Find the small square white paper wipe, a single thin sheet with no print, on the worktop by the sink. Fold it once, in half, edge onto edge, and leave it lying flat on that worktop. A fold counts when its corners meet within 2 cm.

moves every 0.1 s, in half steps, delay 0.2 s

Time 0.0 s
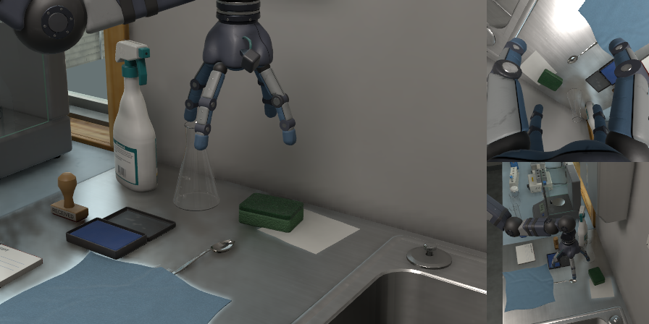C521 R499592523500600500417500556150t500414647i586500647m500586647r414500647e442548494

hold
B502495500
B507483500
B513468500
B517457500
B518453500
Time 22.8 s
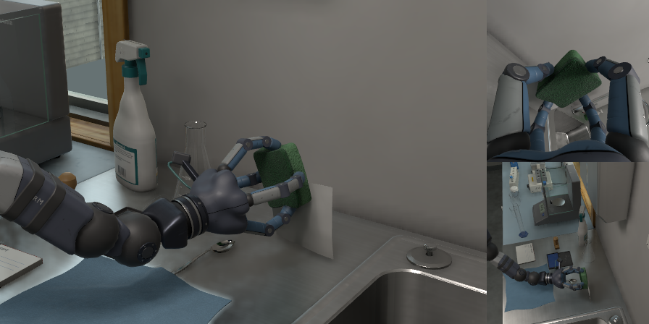C521 R514615526578490562558473423063t500460647i546500647m500539646r453501647e420580462

R495508496483500517500
R500504500479500522500
R503500502478500523500
R505498504477500525500
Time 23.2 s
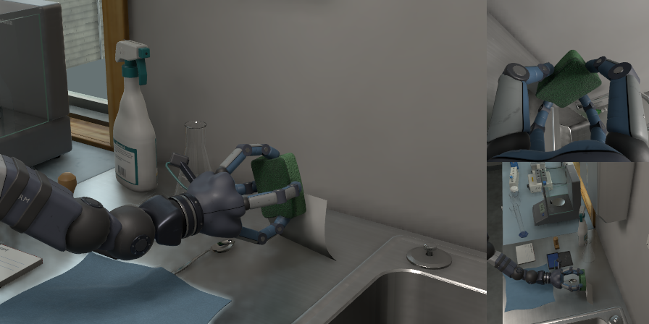C521 R513618525578506562561472426063t500460647i546500647m500539646r453501647e414580459

R505498506475500527500
R507500508474500525500
R510500510475500524500
R510502510477500525500
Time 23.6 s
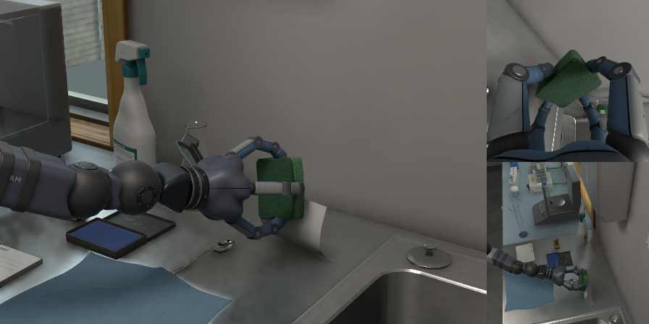C521 R514618526575529559566471431063t500460647i546500647m500539646r453501647e411580458

R508504509477500525500
R508504509475500527500
R510504510474500525500
R513504509475500524500
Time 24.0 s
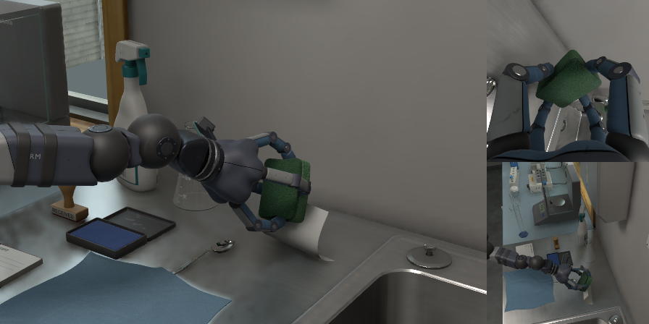C521 R516620528566555551572472436063t500460647i546500647m500539646r453501647e417580461

R510506510478500523500
R505504506485500517500
hold
hold
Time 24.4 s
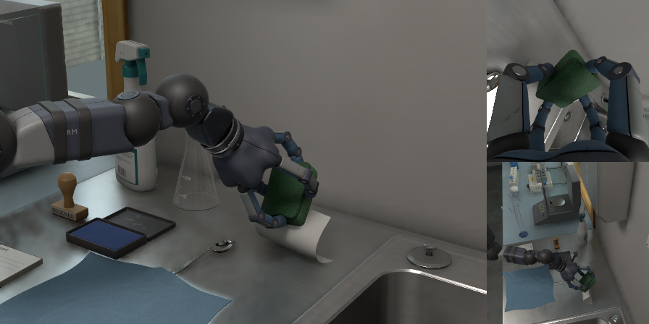C521 R518621529557570542576474440063t500460647i546500647m500539646r453501647e425579466

hold
R500504503496500499500
R500510503492500501500
R499512504490500500500
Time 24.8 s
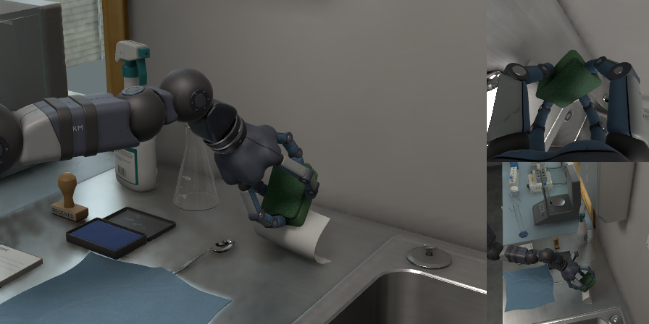C521 R518621529556572541576474441063t500460647i546500647m500539646r453501647e426579467

R499512504490500500500
R498514503
R500514500496502502500
R498516499495502504500
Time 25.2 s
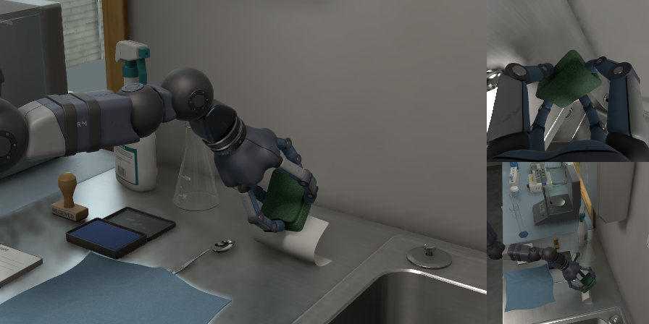C521 R517624530556575536576470443063t500460647i546500647m500539646r453501647e428578469

R502512501
R500506500499500502500
hold
hold
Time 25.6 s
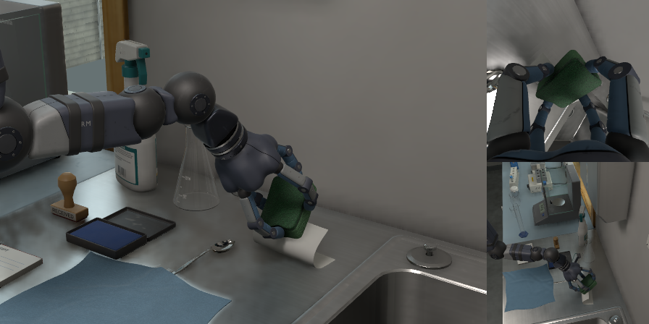C521 R517627530555577533576470443063t500460647i546500647m500539646r453501647e428578470

hold
R510506507491500508500
R517510515483502517500
R520510520481502519500
R514514515481502519500
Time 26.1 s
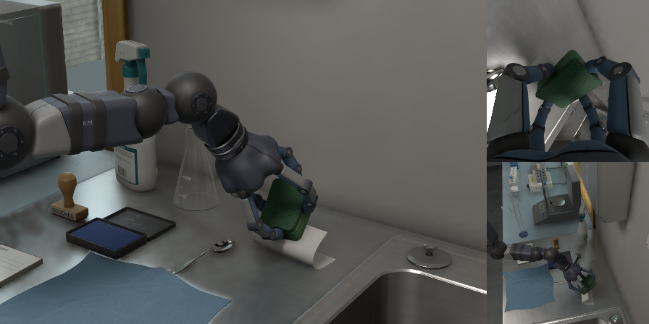C521 R518628530553579531577471444063t500460647i546500647m500539646r453501647e430577472

R512516511485500517500
R510514510489500515500
R508518503488502513500
R506516505489502512500
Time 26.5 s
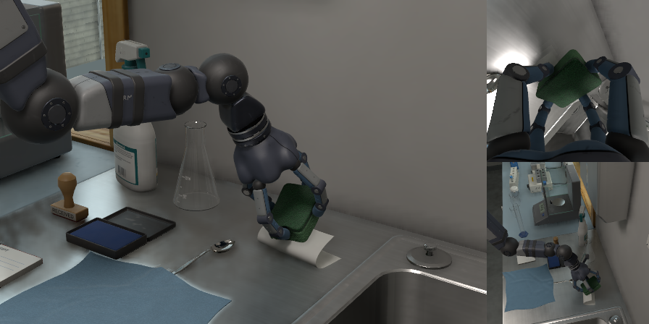C521 R521631534542589520580474446063t500460647i546500647m500539646r453501647e441572482

R502510504492500507500
hold
hold
hold
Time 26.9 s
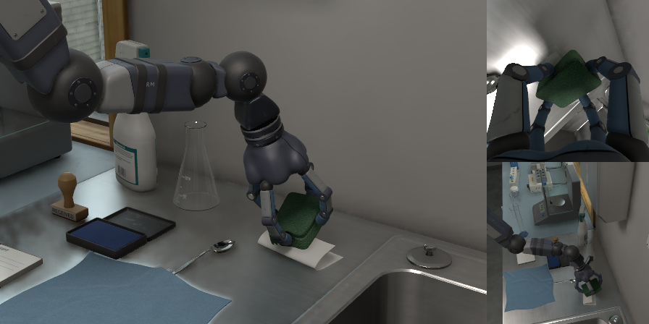C521 R522634534535593513582477447063t500460647i546500647m500539646r453501647e447568488

R499500502499490502500
R498502503498480503500
R499502504495474504500
R497502508494468505500
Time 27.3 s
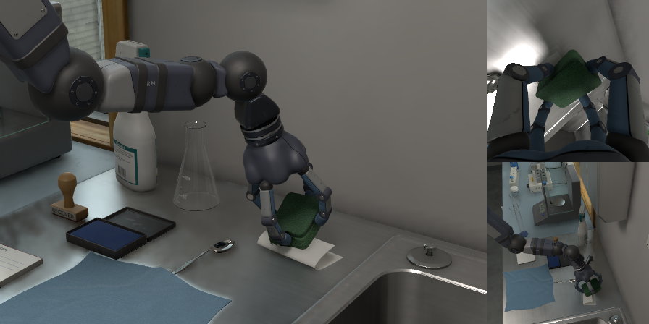C521 R522634534534593514584477450063t500460647i546500647m500539646r453501647e447568488

R496502509492464507500
R494504508491464506500
R496504509489464505500
R495504511489464505500
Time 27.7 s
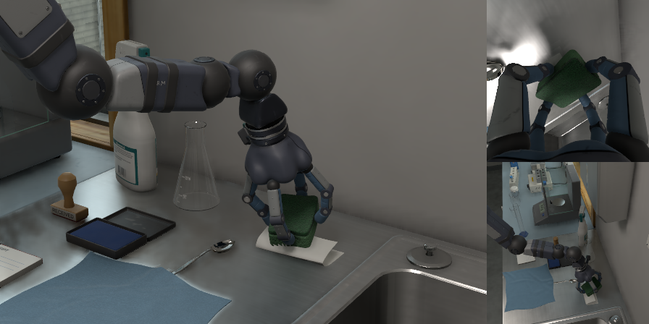C521 R521635536526595516594479472063t500460647i546500647m500539646r453501647e450567487

R495504511489466505500
R493504510489466505500
R492502511490464503500
R492502511492464501500
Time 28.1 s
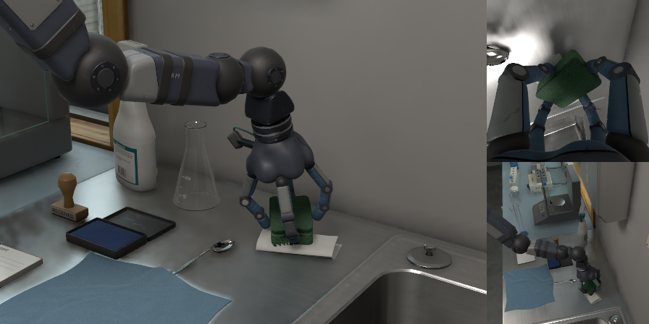C521 R519636538519597514598481499063t500460647i546500647m500539646r453501647e455563489

R492504511490464500500
R492504511490464500500
R492502511493466500500
R491504508493466500500
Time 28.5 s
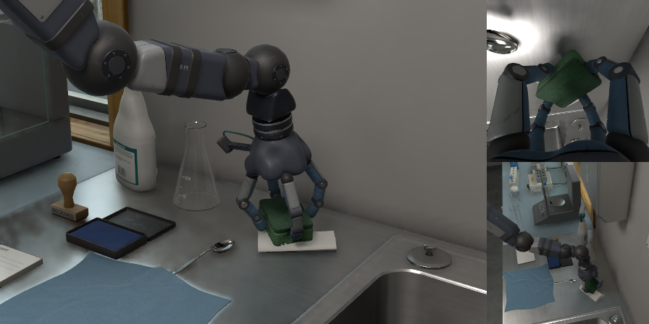C521 R517637541514598511594483531063t500460647i546500647m500539646r453501647e458560494

R490504510494464498500
R492500511495464496500
R490502507494466498500
R491502508496466499500
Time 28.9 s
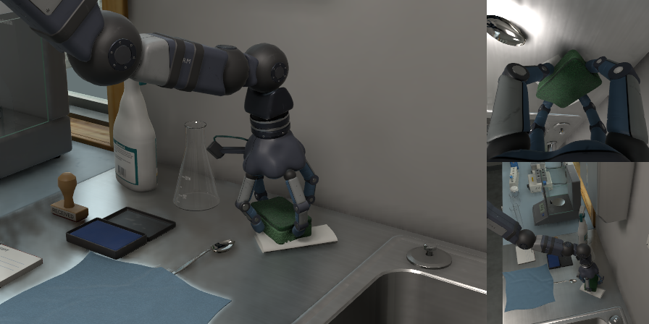C521 R515637543512599510582484555063t500460647i546500647m500539646r453501647e458558495

R493502510497470498500
R494502505497478498500
R495502504498488499500
hold
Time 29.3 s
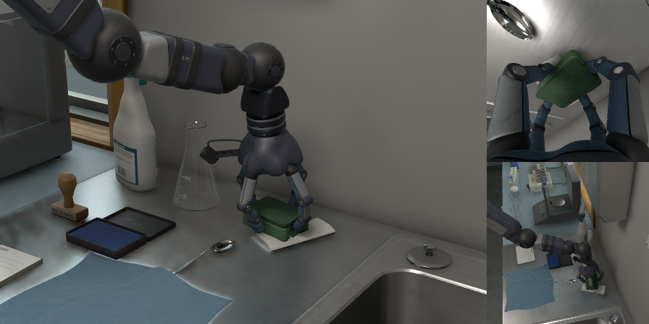C521 R514637544511599510568485572063t500460647i546500647m500539646r453501647e458558496

hold
hold
R498498499
Re498512496
R500498500e498524496
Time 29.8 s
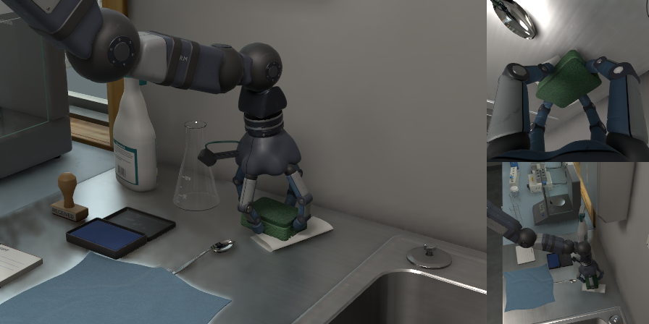C521 R513638545511599509564485576063t500460647i546500647m500539646r453501647e457558497

Re496534495
Re496540495
R500500500e498540496
Re498536499
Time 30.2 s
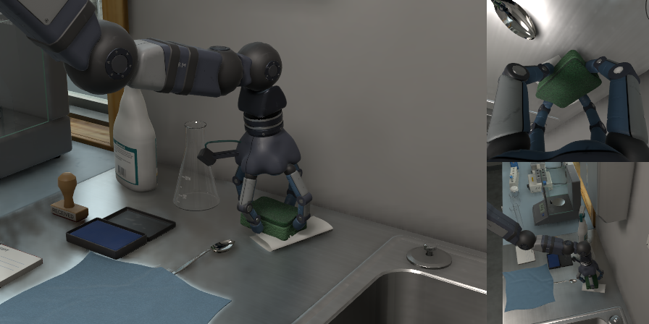C521 R513637545511599510564485576063t500460647i546500647m500539646r453501647e456565496

Re498528499
R500502500e501518498
Re502508501
hold
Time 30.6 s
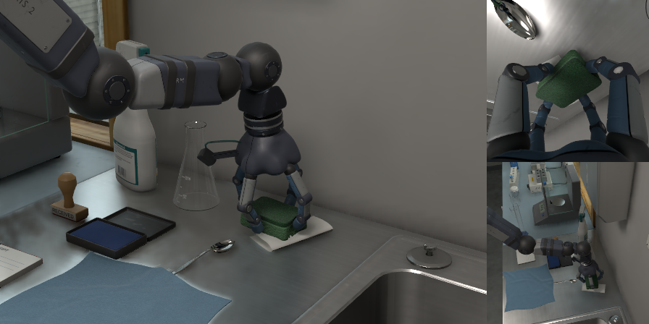C521 R513637545511599510564485576063t500460647i546500647m500539646r453501647e455571495

hold
R500500500
hold
R499500502
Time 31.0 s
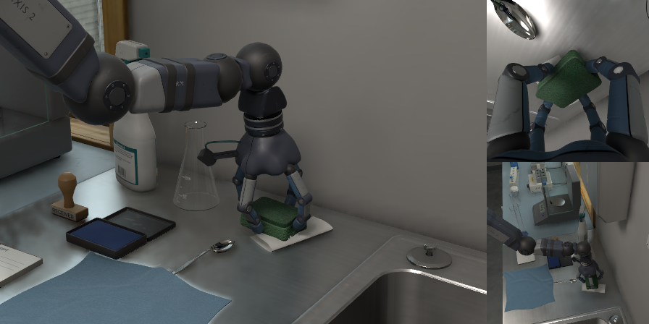C521 R513638545511599510564485576063t500460647i546500647m500539646r453501647e455571495

R498502509500494500500
R499502519500488500500
R500502527498482499500
R498502536498478499500
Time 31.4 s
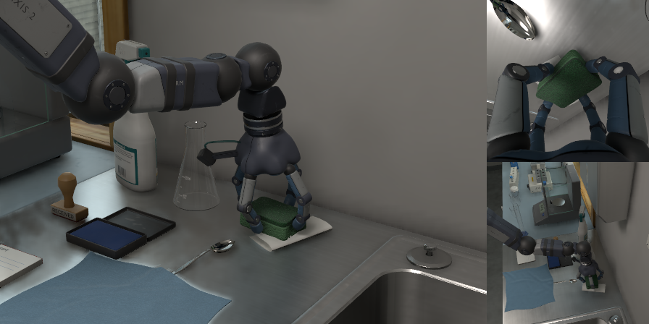C521 R513638546511599510562486577063t500460647i546500647m500539646r453501647e456571496

R497504538497478498500
R498508533497480498500
R498510523498486499500
R500510510498492499500
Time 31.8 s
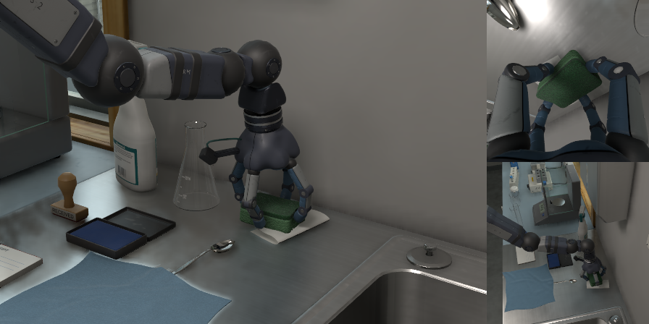C521 R513638552511599510550486585063t500460647i546500647m500539646r453501647e458566501

R499512504
R499510502
hold
Ri496500500
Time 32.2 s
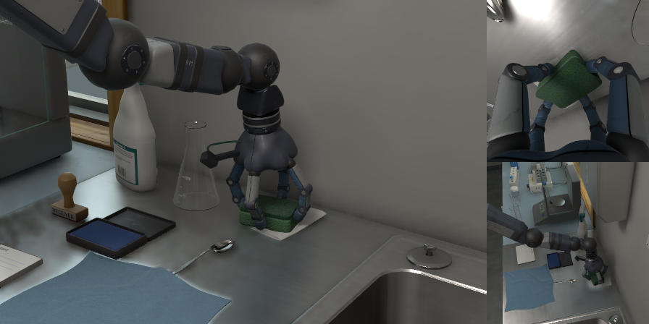C521 R512641556511599509544487589063t500460647i546500647m500539646r453501647e459562505

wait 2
Rt500500499
R500500500t500499499m500501500
R500498500t500494500i499499500m500506501r501499500
R500496500t500496500i497499499m500505500r503499499
Rt500494500i500500499m500507500r500499499
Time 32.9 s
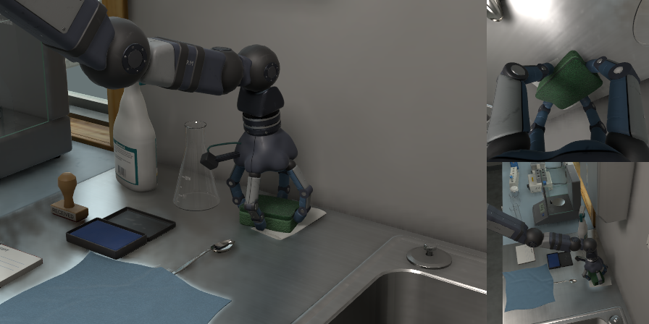C521 R512641556511599509544487589067t500458646i547500647m500541646r452501647e459562505

Rt500493500i504500499m500508500r497499499
Rt500491500i508500499m500511500r493499499
Rt500489500i511500500m500512500r490500499
Rt500490500i513500500m500511500r488500499
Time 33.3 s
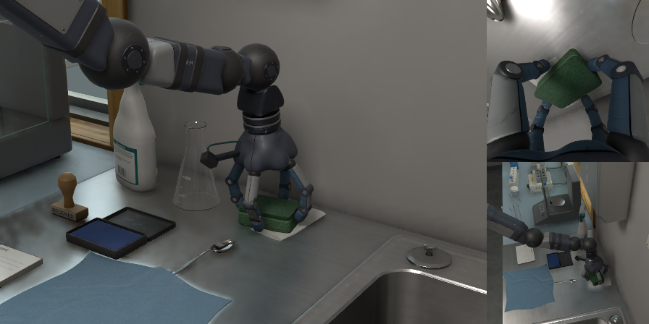C521 R512641556511599509544487589081t500451646i551500646m500548647r448500647e459563505

Ri507500500r493500500
Ri501500500r498500501
R500498500
R500492500t500497500i501500500m500503500r499500500
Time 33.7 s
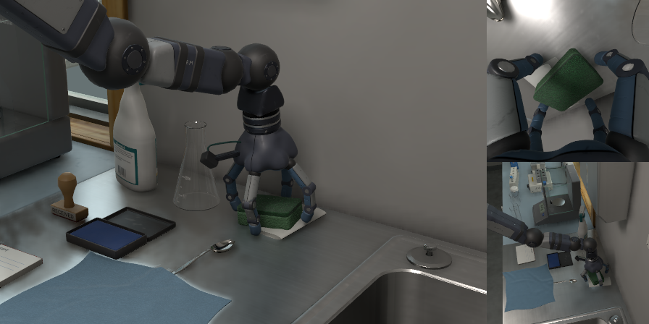C521 R512641556511599509544487589104t500440646i563500646m500560647r438500646e459562505

R500486500i501500500
Rt500498500
hold
hold
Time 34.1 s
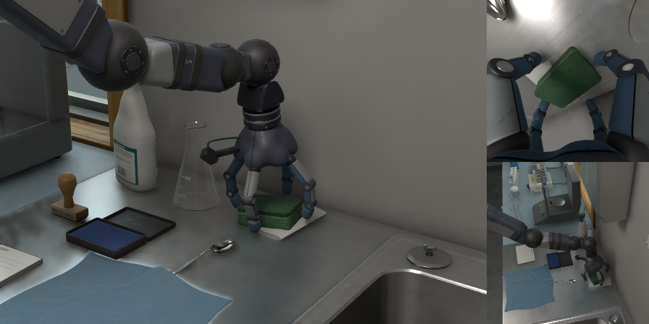C521 R512639556511599509544487589109t500437646i563500646m500562647r437500646e459563504

R500496500
R500482500e498488496
R500468500e498472496
R500454500e497464498
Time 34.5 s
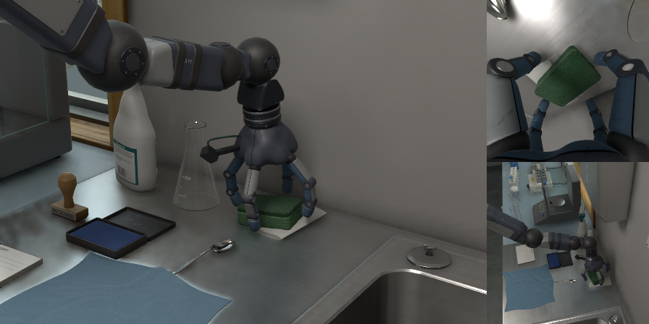C521 R512637556511599509544487589110t500437646i563500646m500563647r437500646e459562504

R498454499500500500500e497464498
R500458500e498462499
R500464500e500460500
R500462500e500460500
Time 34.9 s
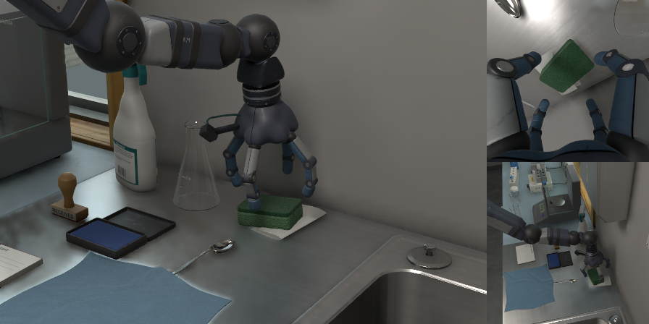C521 R512628556511599509544487589110t500437646i563500646m500563647r437500646e458557504

R500460500e500460500
R500466500e500460500
R500478500e502462501
Re502478501
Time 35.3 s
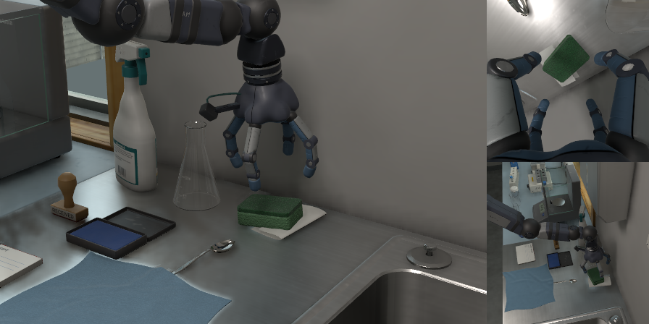C521 R512620556511599509544487589110t500437647i563500646m500563647r437500646e458548504

hold
hold
hold
hold
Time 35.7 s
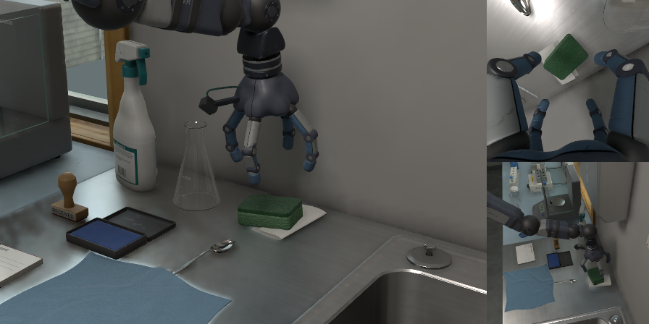C521 R512618556511599509544487589110t500437646i563500646m500563647r437500646e459543504

R492498487506500495500
R483494473511500488500
R469494455515500483500
R465488452520500480500
R461490444521500478500
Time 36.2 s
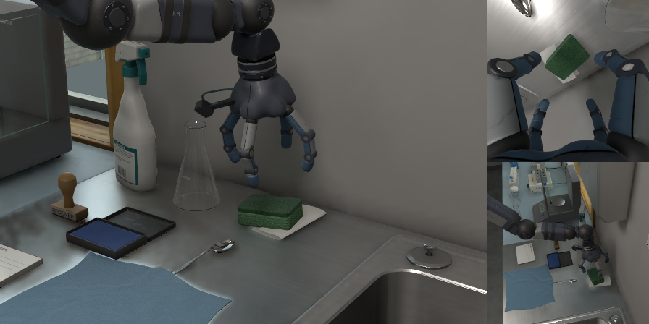C521 R510617552517598515543480588110t500437646i563500646m500563647r437500646e449555495

R465488447521500478500
R469490455517500483500
R478492466514500488500
R487496483509500492500
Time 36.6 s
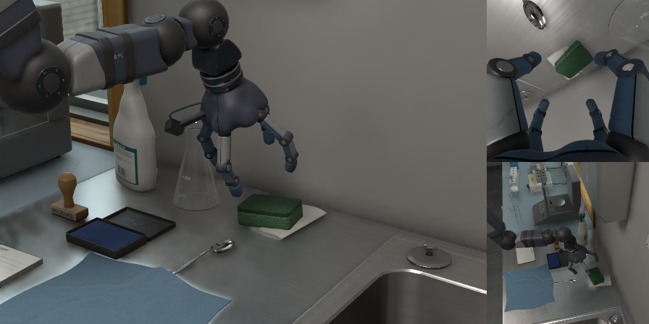C521 R504615543530592527539462584110t500437647i563500646m500563647r437500646e436565480

hold
hold
hold
hold
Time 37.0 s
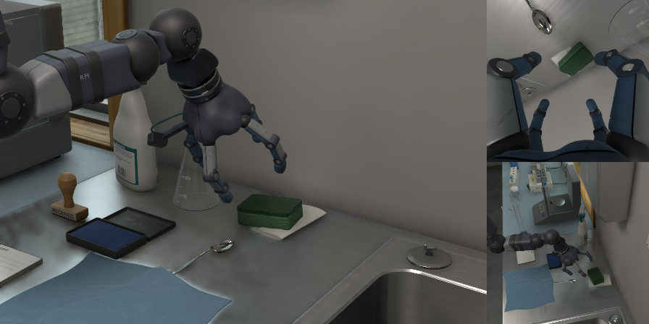C521 R500614538536587533536454581110t500437646i563500646m500563647r437500646e429568473

hold
hold
hold
hold
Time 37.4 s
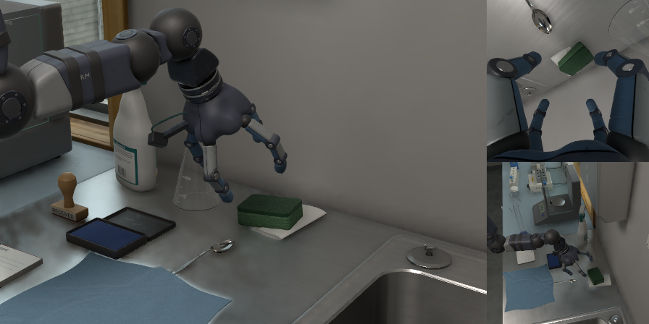C521 R500614538536587533536455581110t500437646i563500646m500563647r437500646e429568473

hold
hold
hold
hold
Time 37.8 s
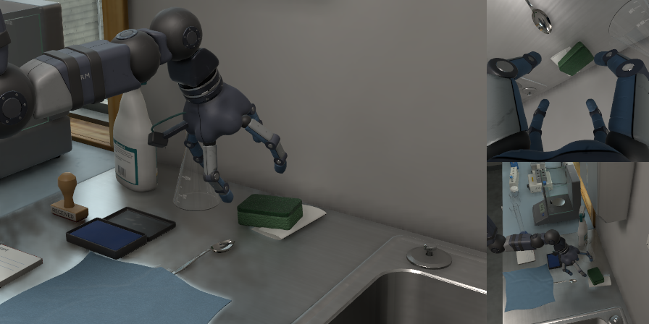C521 R500614538536587533536455581110t500437646i563500646m500563647r437500646e429568473

done
